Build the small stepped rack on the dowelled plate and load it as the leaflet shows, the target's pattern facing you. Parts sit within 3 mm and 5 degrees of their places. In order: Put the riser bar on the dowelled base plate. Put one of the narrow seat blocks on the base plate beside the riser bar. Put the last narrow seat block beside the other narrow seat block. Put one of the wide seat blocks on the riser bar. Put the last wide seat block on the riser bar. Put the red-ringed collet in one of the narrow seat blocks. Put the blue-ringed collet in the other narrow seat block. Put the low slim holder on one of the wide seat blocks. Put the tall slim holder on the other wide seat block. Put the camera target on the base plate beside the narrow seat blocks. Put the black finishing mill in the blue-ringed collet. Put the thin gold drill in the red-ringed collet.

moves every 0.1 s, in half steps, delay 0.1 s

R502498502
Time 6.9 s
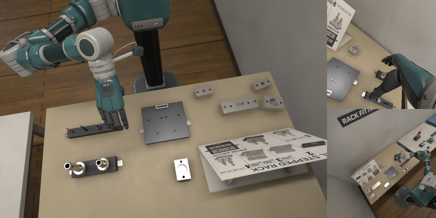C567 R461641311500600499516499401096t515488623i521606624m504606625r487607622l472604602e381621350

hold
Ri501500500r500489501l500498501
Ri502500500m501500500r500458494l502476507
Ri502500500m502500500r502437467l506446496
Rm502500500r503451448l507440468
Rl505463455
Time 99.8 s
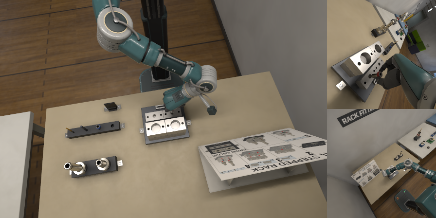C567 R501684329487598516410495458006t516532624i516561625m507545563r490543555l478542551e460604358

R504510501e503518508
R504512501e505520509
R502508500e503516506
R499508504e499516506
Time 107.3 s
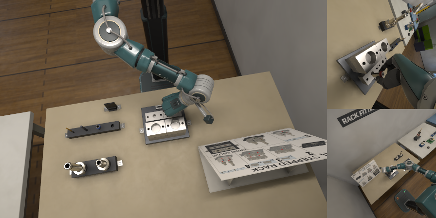C567 R502686328498594534410513458003t516534623i516559625m507545563r490543555l478542551e456612360

hold
hold
hold
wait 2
R502500502497500506500
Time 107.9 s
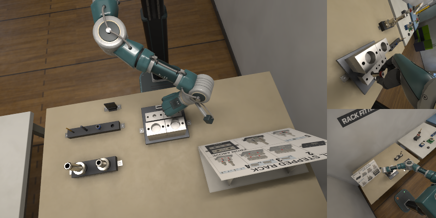C567 R502685328498594534410513458003t516534623i516559625m507545563r490543555l478542551e456612360

R504500503496500512500
R508500503493500519500
R508500503493498523500
R506500503493498523500
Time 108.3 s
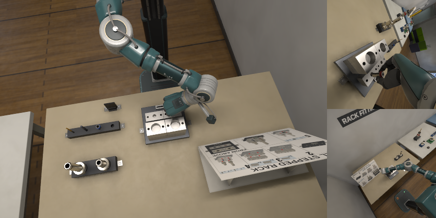C567 R502686328489595531409503458003t516534623i516559625m507545563r490543555l478542551e460612361

R504500503496498518500
R502500502497500510500
hold
R499498504
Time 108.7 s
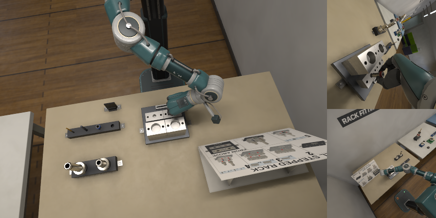C567 R503686328479594528410493457003t516534623i516559625m507545563r490543555l478542551e468612364

hold
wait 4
R500500502
R500504502
R502508502
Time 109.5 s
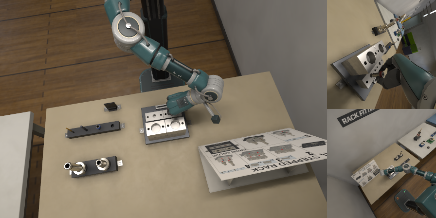C567 R502686328479594528410493457003t516534623i516559625m507545563r490543555l478542551e468612364

R502508502502500502500
R502508500
R502508500
R502506502
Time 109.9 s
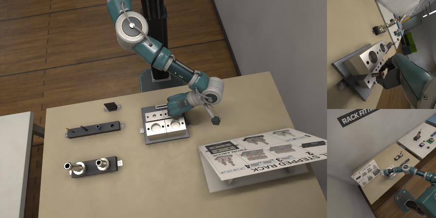C567 R503688328478593529410492457003t516534623i516559625m507545563r490543555l478542551e471613365

R497504506
R495504505
R493504505
R495504505
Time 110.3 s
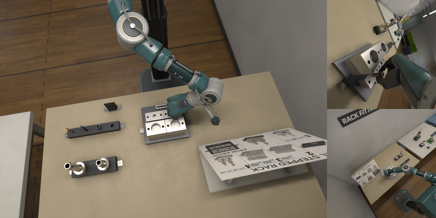C567 R502689328478593529410492457003t516534623i516559625m507545563r490543555l478542551e471614366

R495504507
R497504506
R500506502
R502506500
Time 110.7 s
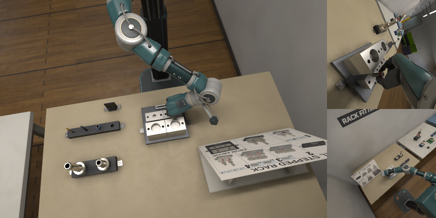C567 R501690328478593529410492457003t516534623i516559625m507545563r490543555l478542551e470615366

R504508503502500502500
R500498502500500500500
R499496504500500500500
R500496502
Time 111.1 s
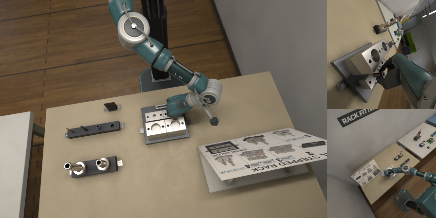C567 R502691328478593529410492457003t516534623i516559625m507545563r490543555l478542551e471615367

hold
hold
hold
R502490502502498502500
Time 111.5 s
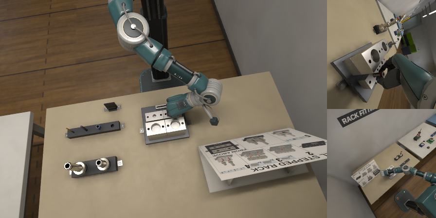C567 R502691328478593529410492457003t516534623i516559625m507545563r490543555l478542551e471615366

R502482502
R504478501503500505500
R504480501503500506500
hold
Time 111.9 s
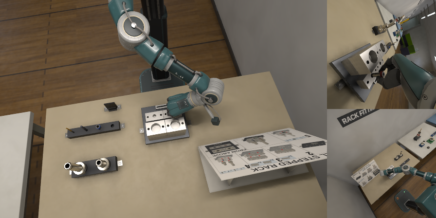C567 R502688328476592531410491457003t516534623i516559625m507545563r490543555l478542551e472614366

R503494505
R499498504
hold
hold
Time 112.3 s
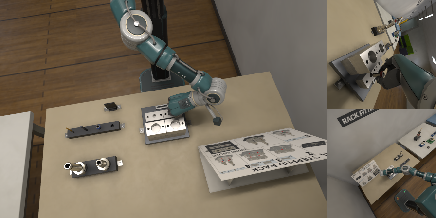C567 R503687328474591531411489456003t516534623i516559625m507545563r490543555l478542551e474613367

hold
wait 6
R495502503497500492500
R491506507492500483500
R487506508489500476500
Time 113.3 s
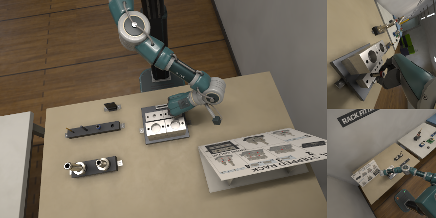C567 R502687328477593530410492456003t516534623i516559625m507545563r490543555l478542551e472613366

R486506510487500474500
R489506509487500474500
R491506509489500478500
R495504505494500487500
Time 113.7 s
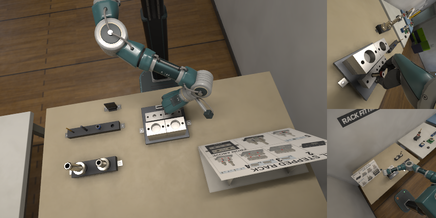C567 R500689329494597522410504456003t516534623i516559625m507545563r490543555l478542551e456614361

R499502504499500494500
hold
hold
hold
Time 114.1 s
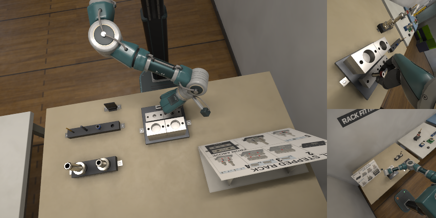C567 R500690329498598520410507456003t516534623i516559625m507545563r490543555l478542551e451615361

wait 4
R499502504i502488495
R499504504
R499506504
R499506504
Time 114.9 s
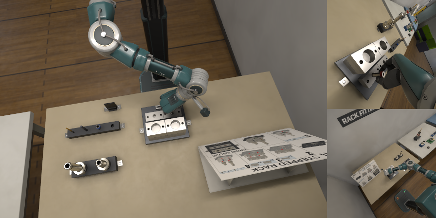C567 R500690330498598520410507456003t516534623i517558624m507545563r490543555l478542551e451615361

R499506504
R499506504500500502500
R499504504501500504500
R502504502505500509500
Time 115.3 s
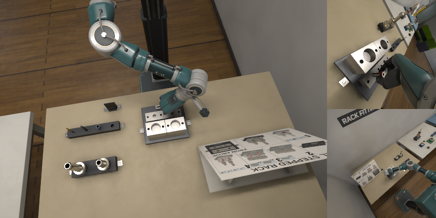C567 R499691330498598520410507456003t516534623i517558624m507545563r490543555l478542551e451616361

R504504501507500511500
R506504499508500513500
R506504499508500513500
R506504499508500513500
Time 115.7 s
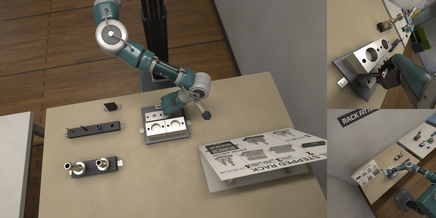C567 R500692330491597525410503457003t516534623i517558624m507545563r490543555l478542551e457616363

R506506501506500513500
R506506501505500511500
R504506501501500508500
R502508502495498505500
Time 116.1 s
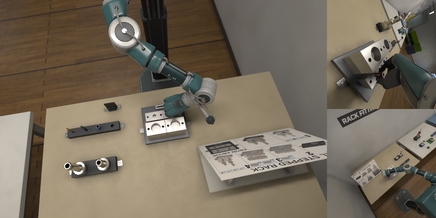C567 R500694329483594529410497457003t516534623i517558624m507545563r490543555l478542551e466617365

R501510504492498501500
R501506504492500499500
R500498502500500500500
Rt503511497i501488496
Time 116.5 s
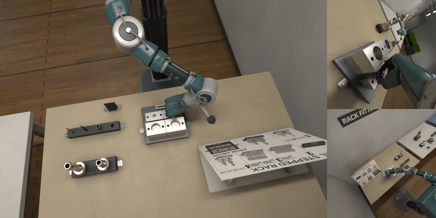C567 R501695329481595526410494456002t515534623i517559624m507545563r490543555l478542551e467617366

hold
hold
hold
hold
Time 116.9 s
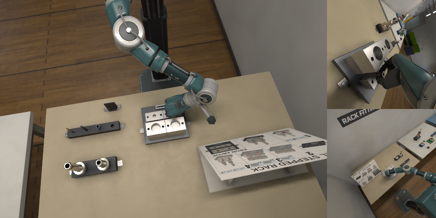C567 R501695329481594527410494456003t516534623i516559624m507545563r490543555l478542551e467617366

R500498502t501508498i501491497
Rt500503499i500497499
Rt500499500i500501500
Rt500499500i500501500
